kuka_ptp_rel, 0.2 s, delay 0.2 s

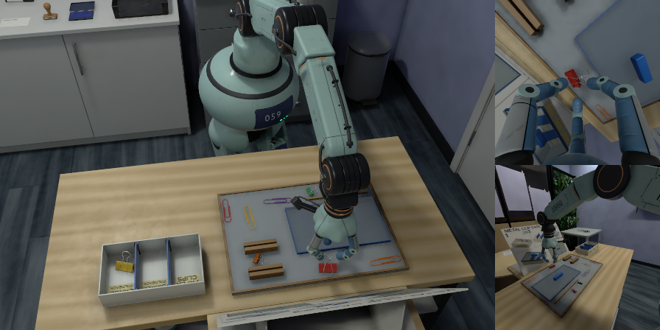R joints 20 57 55 2 64 -110, 621 -226 71, -1 0 -100, 2 100 0, 34, tips 0 -25 147, 22 12 147, -22 13 147. Torso joints 309. Base. Camera 1047 -711 982, -59 37 -72, 54 84 -1

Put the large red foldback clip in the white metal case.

PTP_REL {A1 -0.03, A2 1.16, A3 0.19, A4 0.03, A5 -1.35, A6 -0.02}
GRIP(34.1)
